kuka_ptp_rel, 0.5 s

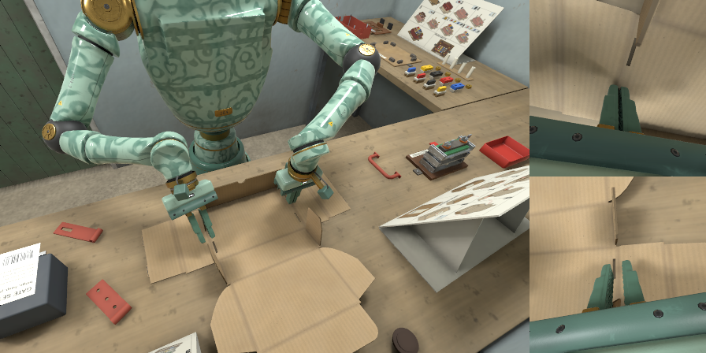R joints 40 39 -51 112 46 -84 72, 540 -173 48, 63 13 -76, 16 -99 -3, 14. L joints 86 18 -100 78 114 -91 89, 505 78 26, -9 -1 -100, 2 -100 1, 2. Torso joints 321. Base. Camera 880 -206 624, -59 31 -74, 40 91 6

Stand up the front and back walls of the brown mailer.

R: PTP_REL {A1 7.43, A2 2.36, A3 1.00, A4 2.48, A5 15.63, A6 -7.98, A7 -6.50}
R: GRIP(40.8)
L: PTP_REL {A1 -0.15, A2 -0.11, A3 0.05, A4 -0.39, A5 0.01, A6 0.03, A7 -0.29}
L: GRIP(0.0)
